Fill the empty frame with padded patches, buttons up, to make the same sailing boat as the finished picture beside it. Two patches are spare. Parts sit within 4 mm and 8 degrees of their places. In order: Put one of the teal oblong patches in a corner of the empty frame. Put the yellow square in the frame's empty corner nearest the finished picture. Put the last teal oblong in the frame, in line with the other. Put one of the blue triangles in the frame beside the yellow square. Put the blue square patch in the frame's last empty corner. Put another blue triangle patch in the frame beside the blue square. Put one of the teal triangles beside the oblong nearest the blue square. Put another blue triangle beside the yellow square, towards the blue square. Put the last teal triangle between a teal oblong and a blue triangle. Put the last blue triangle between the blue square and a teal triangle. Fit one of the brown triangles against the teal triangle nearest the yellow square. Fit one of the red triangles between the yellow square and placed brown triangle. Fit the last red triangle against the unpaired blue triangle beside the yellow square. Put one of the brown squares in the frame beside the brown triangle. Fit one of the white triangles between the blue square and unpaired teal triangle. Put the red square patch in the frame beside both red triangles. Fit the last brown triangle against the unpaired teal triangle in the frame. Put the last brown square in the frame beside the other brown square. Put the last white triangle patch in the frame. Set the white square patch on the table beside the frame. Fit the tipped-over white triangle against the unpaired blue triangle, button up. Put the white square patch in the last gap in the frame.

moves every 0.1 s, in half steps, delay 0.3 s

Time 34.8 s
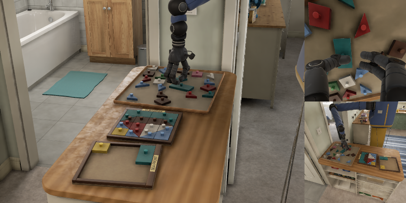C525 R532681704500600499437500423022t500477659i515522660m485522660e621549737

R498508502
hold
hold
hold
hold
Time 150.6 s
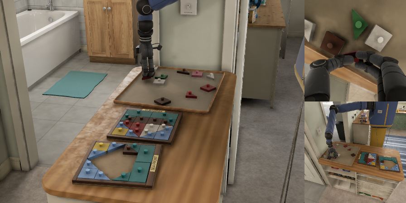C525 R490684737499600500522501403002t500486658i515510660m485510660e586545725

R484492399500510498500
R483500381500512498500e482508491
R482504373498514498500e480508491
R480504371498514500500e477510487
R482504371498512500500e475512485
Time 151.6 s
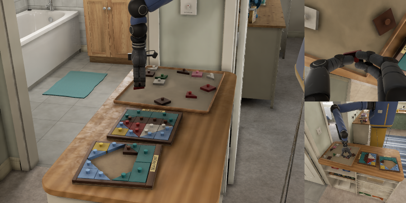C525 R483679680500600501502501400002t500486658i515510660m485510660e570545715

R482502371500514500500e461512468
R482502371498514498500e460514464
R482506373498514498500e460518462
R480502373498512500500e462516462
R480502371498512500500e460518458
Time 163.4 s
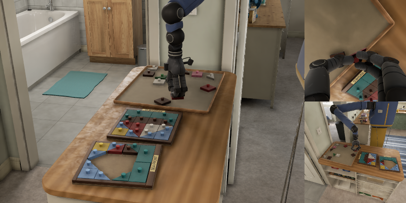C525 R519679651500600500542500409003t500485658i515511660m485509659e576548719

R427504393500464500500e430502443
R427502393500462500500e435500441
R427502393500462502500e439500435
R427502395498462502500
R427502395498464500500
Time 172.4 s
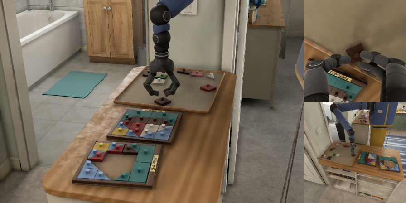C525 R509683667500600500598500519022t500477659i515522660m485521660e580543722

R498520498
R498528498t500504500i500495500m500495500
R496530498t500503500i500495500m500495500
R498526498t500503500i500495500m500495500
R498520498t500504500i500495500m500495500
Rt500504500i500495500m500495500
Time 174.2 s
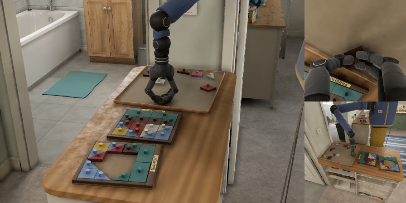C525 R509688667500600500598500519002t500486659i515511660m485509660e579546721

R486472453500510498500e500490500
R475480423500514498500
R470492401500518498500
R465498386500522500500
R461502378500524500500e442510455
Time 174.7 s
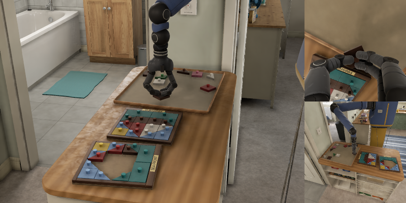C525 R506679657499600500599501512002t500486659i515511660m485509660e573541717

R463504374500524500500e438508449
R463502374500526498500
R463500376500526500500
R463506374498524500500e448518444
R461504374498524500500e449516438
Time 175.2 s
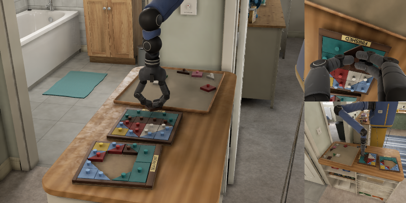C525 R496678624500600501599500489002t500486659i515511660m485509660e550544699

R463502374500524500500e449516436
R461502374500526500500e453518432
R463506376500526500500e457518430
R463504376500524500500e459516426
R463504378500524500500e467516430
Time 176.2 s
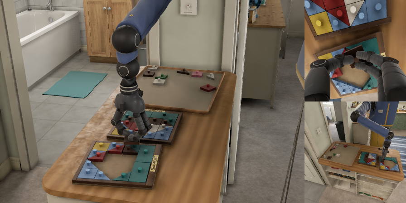C525 R478680558500600500584500446002t500486659i515511660m485509660e517555646

R493514484
R496510494
R498508498
R496506500500502500500
hold
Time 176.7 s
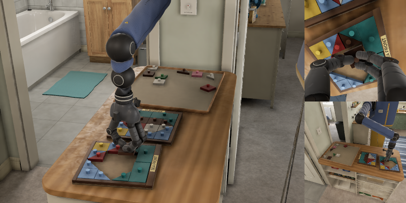C525 R476682550500600501581501442002t500486659i515511660m485509660e515557638

hold
R498504498
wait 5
R496506500
hold
hold
R498504498
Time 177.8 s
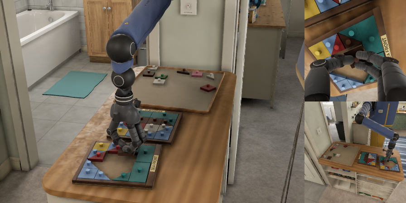C525 R475682550499600500581501441002t500486659i515511660m485509660e515558638

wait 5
R498512498
R498520498
R498526498
R498528498500502500500
R498526498
R498520498
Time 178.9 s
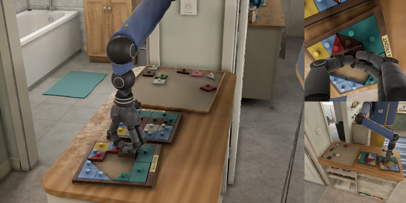C525 R476685550499600500581501441002t500486659i515511660m485509660e515560638

R500514498
R504510500
R502508500
hold
hold
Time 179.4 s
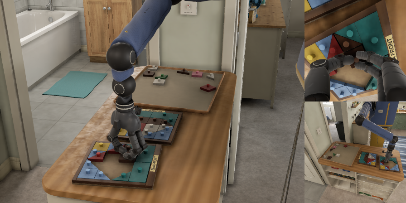C525 R476689550499600500580501441002t500486659i515511660m485509660e515563638

hold
R498508498t500501499i500499500m500500499
R498510498t500497499i500504500m500505500
Rt500493500i500509500m500510500
Rt500492501i500511501m500511501
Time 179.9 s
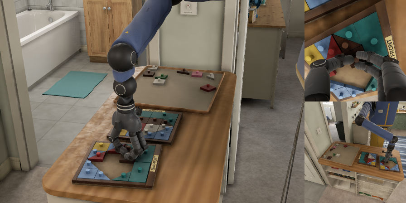C525 R477690550499600500580501441002t500486658i515510660m485509660e515563638

R498498500t500493501i500510501m500510501
R498488500t500494501i500508501m500508501
R498476500t500498500i500503500m500503500
R500468504i500499500m500499500
R509468520500504498500t500501500
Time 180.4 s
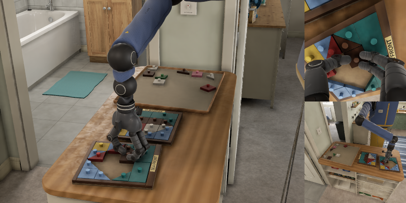C525 R477688550499600500580501441023t500477659i515522660m485522660e515562638

R520476541500510498500t500501500
R533486570500516500500
R544492592500520500500e547486620
R551498608500522498500e560488635
R555502615500524498500e572492641
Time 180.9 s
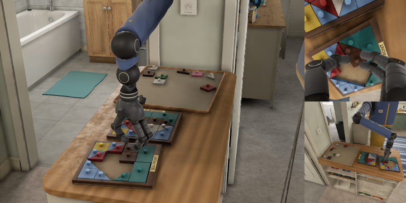C525 R482680560499600500576501435022t500477658i515521660m485522660e519558650

R557504617500524498500e580494640
R557504619500526498500e588494636
R559504619500526498500
R557502617500524498500
R559504617502524498500
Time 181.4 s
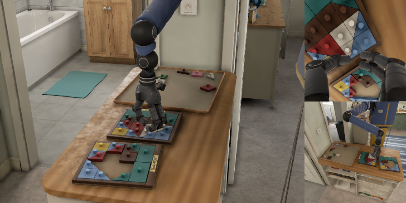C525 R497680591499600500559501419022t500477658i515521660m485521660e535556681

R557504619502526498500e619494617
R557504619500526498500e627490612
R557502617500526498500e637488610
R559504617500524498500e644496600
R559504617502524498500e652496597
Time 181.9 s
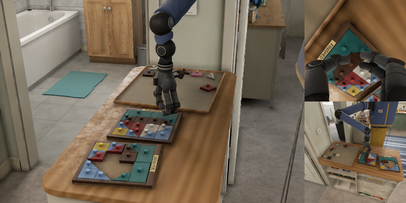C525 R514680624499600500538500408022t500477658i515521660m485521660e561555708

R559504619502526498500e656496587
R559502619502526498500e663496579
R557502619500526498500e663496567
R557504619500526500500e666494557
R557504617502524500500e662496547
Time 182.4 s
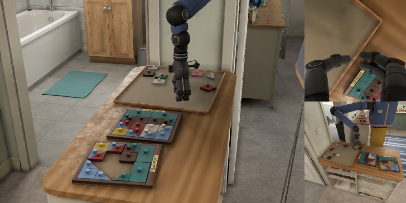C525 R531680657500600500515500401022t500477658i515521660m485521660e594553729

R557500617502524498500
R557502617500526498500
R557504619500526500500
R557502619502526500500
R557502617502526498500
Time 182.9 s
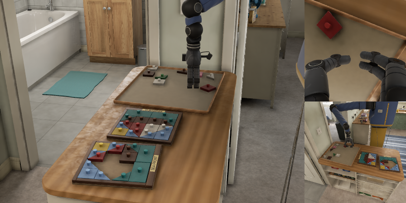C525 R548680690500600500491500400022t500477658i515521660m485521660e630552739

R557504617502524498500
R557504615502524500500
R551504606502522500500
R546506594502520500500
R533508572500516500500
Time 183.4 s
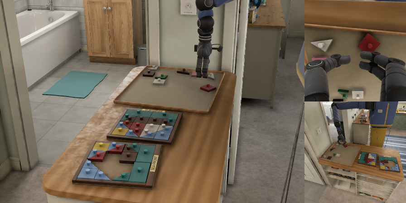C525 R565680723500600500467500405022t500477658i515521660m485521660e660551740

R522508549500512498500e540504492
R511510526502506498500
R502510510
R500508502502502500500
R498506498
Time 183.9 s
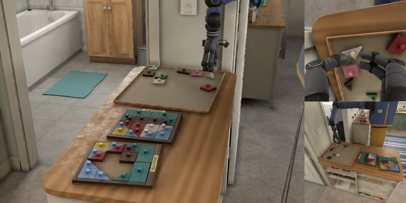C525 R574682741500600500455500411022t500477658i515521660m485521660e670552739

hold
hold
hold
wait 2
R496500496
hold
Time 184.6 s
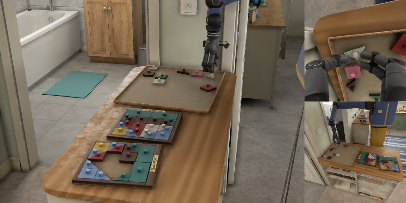C525 R574683742500600500455500411022t500477658i515521660m485521660e671552739

hold
hold
R500510498500512500500t500504500i500495500m500495500e516512499
R502518498500524500500e514514499
R502526498500520498500t500504500i500495500m500495500
R498528498500510500500t500504500i500495500m500495500
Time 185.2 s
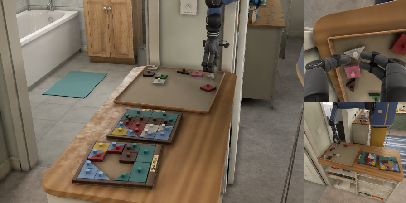C525 R574683742500600500451500413020t500478658i515520660m485520660e671552739

R496526498500504500500i500495500m500495500
R498518498t500503500i500495500m500495500
R498510498t500504500i500495500m500495500
Rt500504500i500495500m500495500
Rt500499500i500499500m500500499
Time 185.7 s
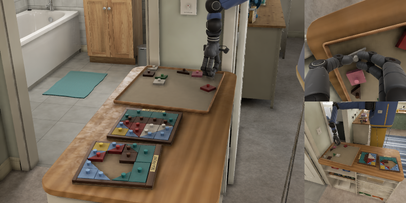C525 R575689742500600501443501418007t500483659i515512660m485512660e669554739

Rt500500499i500499499m500499499
hold
Rt500503499i500498499m500498500
hold
Rm500498499
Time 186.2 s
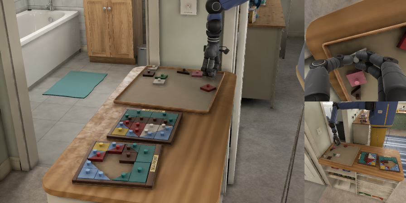C525 R575690742500600501443501418003t500485658i515510660m485510660e669554739

R496500496
R496492496
R498482496
R496472494
R494466490498496500500
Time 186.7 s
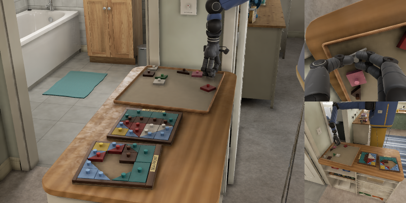C525 R575689742500600501443501418002t500485658i515510660m485510660e669553739

R485466473498488500500
R476474453500478498500
R459482428502464498500
R446490406500454498500
R439498389500446498500
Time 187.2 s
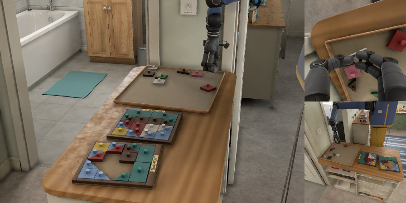C525 R573680737500600500451500413002t500485658i515510660m485510660e670553739

R435502383500440500500
R435504379498438500500e430502503
R437502377498440498500e422496501
R435500377500440500500
R437502375500438500500
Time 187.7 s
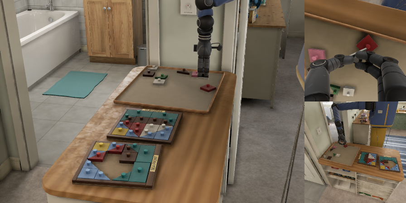C525 R557679708500600501500501400002t500485658i515510660m485510660e648554740

R437502375500438500500
R437500377498440500500
R435500379498440500500e407504474
R435502377500440500500e407502472
R435502377500438500500e405506464
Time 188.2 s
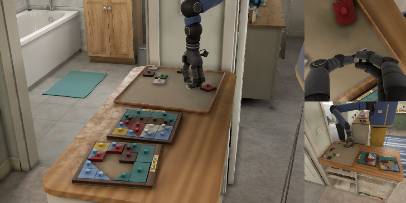C525 R540679675500600501555501417002t500485658i515510660m485510660e615556736

R437504379500438500500e412510460
R435502379498440500500e412504454
R435502379498440500500
R437502379500440500500
R437502379500440500500
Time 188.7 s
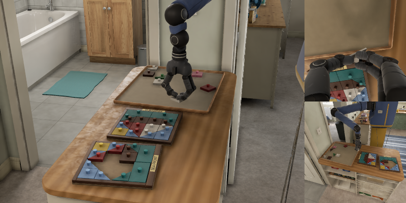C525 R523678642500600501592501461002t500485658i515510660m485510660e578556720

R435504379500438500500e423500435
R435502379500438500500e429494435
R435502379498440502500e433494429
R437504379498440500500
R435500381500438502500
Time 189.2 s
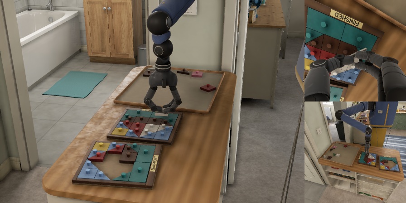C525 R505678609500600501598500519002t500485658i515510660m485510660e547557696

R437504381500438502500
R435504381500440502500
R435504381500440500500e454488414
R435504379500438500500e458484410
R435502379498438502500e462484408
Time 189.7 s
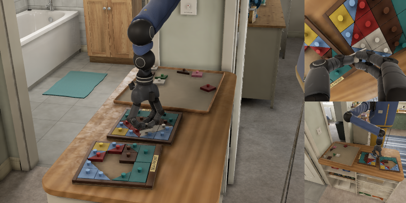C525 R488678576500600500572500570002t500485658i515510660m485510660e526556666

R437502381498440502500
R437502383500440502500
R445512391500444502500
R446510404500452502500
R457512426500462502500
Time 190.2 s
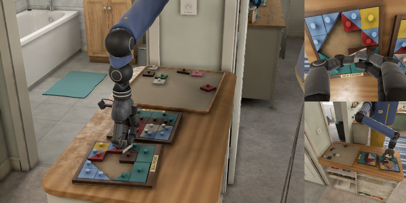C525 R471679544501600500521500598002t500485658i515510660m485510660e512553631

R470514449498472502500
R483516473498484502500
R491516488
R494512494
R496510496500500500500
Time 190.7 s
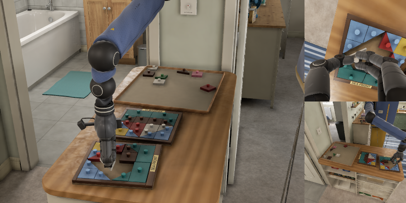C525 R462681526500600500489500599002t500485658i515510660m485510660e509554610

hold
hold
hold
hold
hold
R498506500
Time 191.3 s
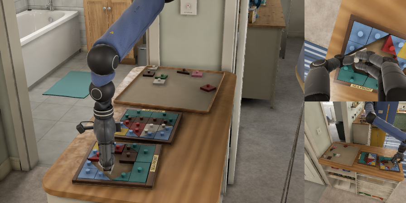C525 R462682525500600499488501599002t500485658i515510660m485510660e509555609

hold
R498506500
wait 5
R496512498500498500500
R496520498
R498526498500498500500
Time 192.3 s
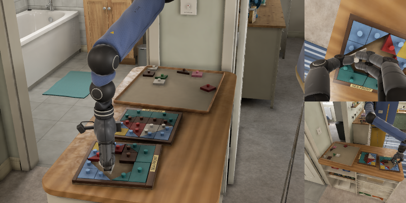C525 R462682525500600499489501599002t500485658i515510660m485510660e509555609

R496528500
R496526498
R498522496
R498516494
R496512494
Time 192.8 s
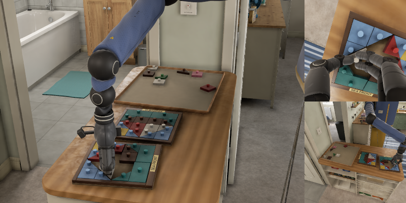C525 R462688525500600499487501599002t500485658i515510660m485510660e509558608

hold
R496506498
R496506500
hold
hold
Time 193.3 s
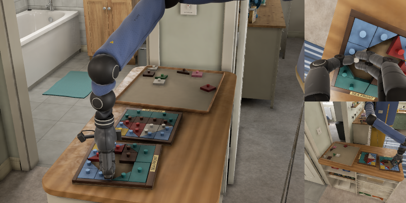C525 R462690525500600499487501599002t500485658i515510660m485510660e509559607

R496508498
R496510498t500500499i500502500m500501500
Rt500495500i500508500m500507500
Rt500492501i500511501m500511501
R498500500t500492501i500511501m500512501
R498488500t500493502i500509502m500510502
R498476500t500497501i500505501m500505501
R502468504i500501500m500501500
